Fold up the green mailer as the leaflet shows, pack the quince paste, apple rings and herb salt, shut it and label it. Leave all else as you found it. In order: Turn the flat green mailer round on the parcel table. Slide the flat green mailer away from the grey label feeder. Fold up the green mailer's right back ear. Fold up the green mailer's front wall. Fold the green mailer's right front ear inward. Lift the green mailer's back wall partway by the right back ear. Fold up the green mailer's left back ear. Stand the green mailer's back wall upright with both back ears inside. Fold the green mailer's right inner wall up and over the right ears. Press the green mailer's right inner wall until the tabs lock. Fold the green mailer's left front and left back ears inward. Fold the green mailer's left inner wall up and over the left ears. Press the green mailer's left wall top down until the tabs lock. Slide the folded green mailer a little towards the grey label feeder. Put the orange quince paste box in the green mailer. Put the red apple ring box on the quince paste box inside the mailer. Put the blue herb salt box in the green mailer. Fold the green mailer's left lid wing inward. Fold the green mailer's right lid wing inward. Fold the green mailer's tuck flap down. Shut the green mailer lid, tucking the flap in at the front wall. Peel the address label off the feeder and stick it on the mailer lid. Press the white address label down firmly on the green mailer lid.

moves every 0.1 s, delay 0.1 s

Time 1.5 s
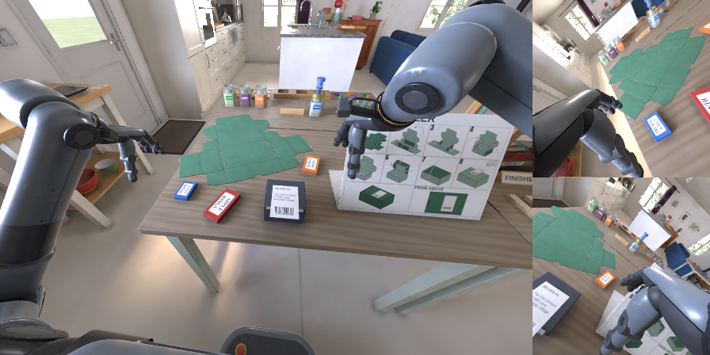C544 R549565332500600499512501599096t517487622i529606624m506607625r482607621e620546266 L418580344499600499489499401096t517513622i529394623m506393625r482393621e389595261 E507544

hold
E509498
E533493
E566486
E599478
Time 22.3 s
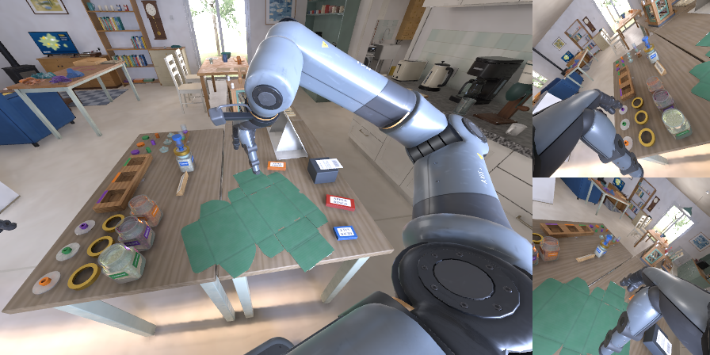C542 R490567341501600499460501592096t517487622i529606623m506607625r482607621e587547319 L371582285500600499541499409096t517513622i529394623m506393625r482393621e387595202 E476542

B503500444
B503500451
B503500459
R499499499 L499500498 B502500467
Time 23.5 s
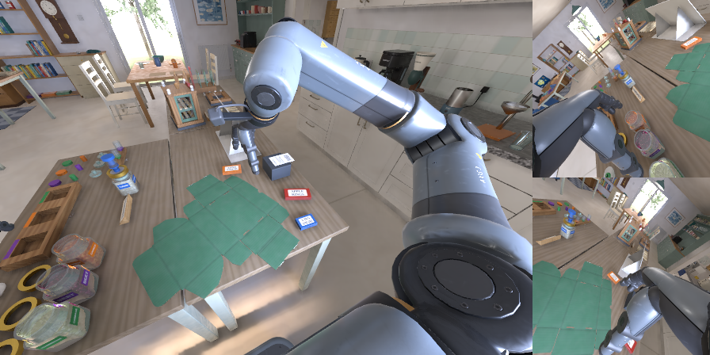C542 R490567341501600499460501592096t517487622i529606623m506607625r482607621e585547321 L370581285500600499541499409096t517513622i529394623m506393625r482393621e388596199 E476542

hold
hold
E502501
E517509
E543523
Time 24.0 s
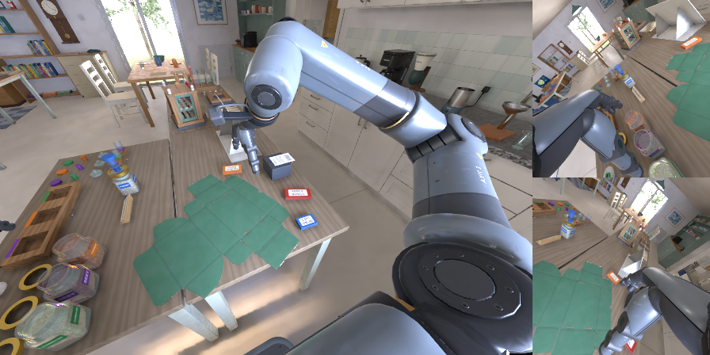C542 R491566341501600499460501592096t517487622i529606623m506607625r482607621e585547321 L371581285500600499540499409096t517513622i529394623m506393625r482393621e388596200 E476542

E569537
E580543
E568536
hold
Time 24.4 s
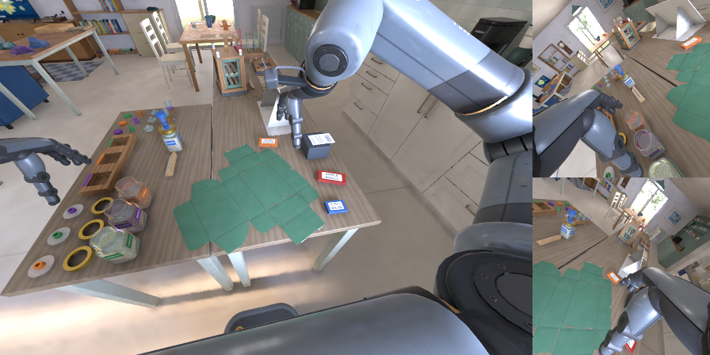C551 R525563341500600499490501600096t517487622i529606623m506607625r482607621e609543293 L394578324499600499511499401096t517513622i529394623m506393625r482393621e385592237 E494552

hold
hold
hold
hold
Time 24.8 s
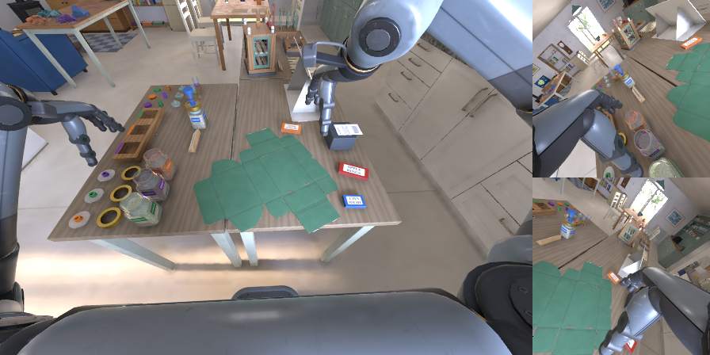C553 R533562340500600499497501600096t517487622i529606623m506607625r482607621e613542286 L401577331499600499504499400096t517513622i529394623m506393625r482393621e385591245 E498553

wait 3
R498501500500500502500
R494502500499501505500
R489503499497502509500e500501500
R484504499495503513500e500501500
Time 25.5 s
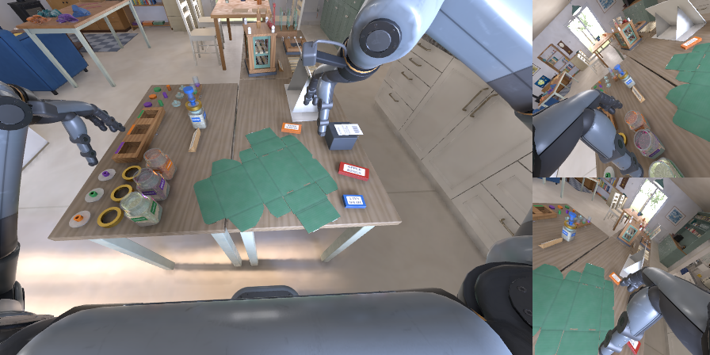C553 R531563340495600498498502600096t517487622i529606623m506607625r482607621e613543286 L401577331499600499504499400096t517513622i529394623m506393625r482393621e385591245 E498553

R479504498494505516500e500503501
R475504498493506520500e500507501
R472503498490508524500e501507500
R469500498487510528500e501508500
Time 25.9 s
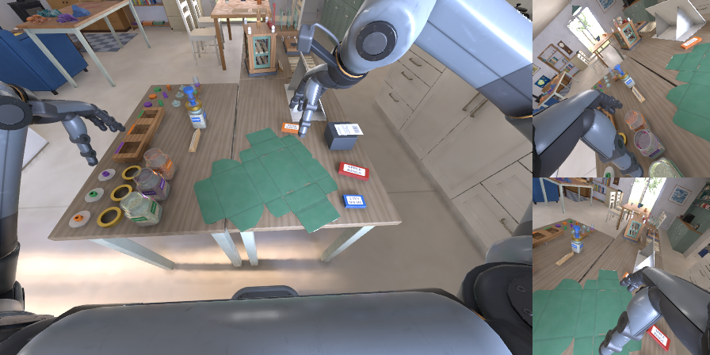C553 R520564339469594490504512599096t517487622i529606623m506607625r482607621e613544286 L401577331499600499504499400096t517513622i529394623m506393625r482393621e385591245 E498553

R468497498485512531500e501508499
R467493499481515534500e500511500
R468488502477518537500e499512501
R471484507473520539500e501512499
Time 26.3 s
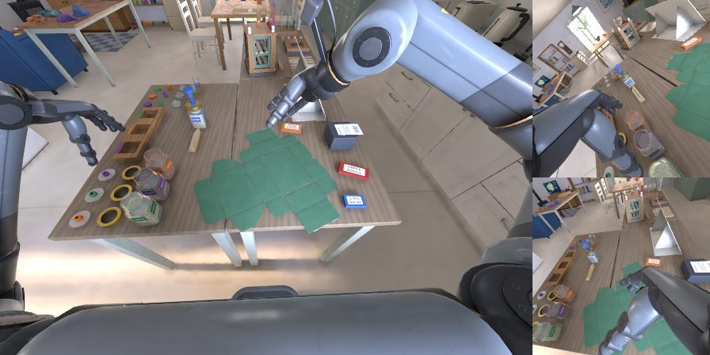C553 R502560338421558480512545588096t517487622i529606623m506607625r482607621e613549287 L401577331499600499504499400096t517513622i529394623m506393625r482393621e385591245 E498553

R476481513469522541500e500512499
R482478519465524542500e500513499
R491479527461525543500e502514497
R500481535458526545500e501515497
